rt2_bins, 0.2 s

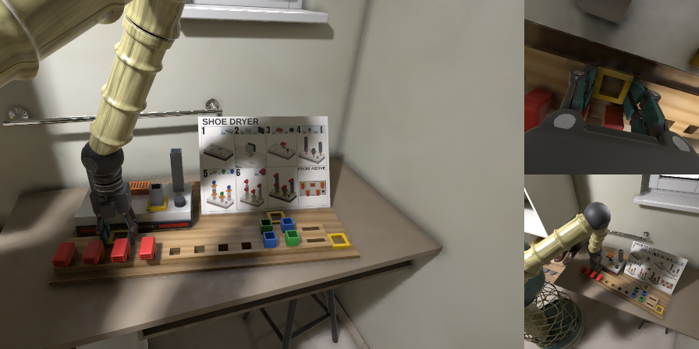R 570 -37 50, 0 1 -100, 47 -88 0, 53. Camera 72 -561 633, 83 24 -51, 32 -95 6

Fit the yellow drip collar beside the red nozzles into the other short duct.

0 128 128 128 128 128 128 151
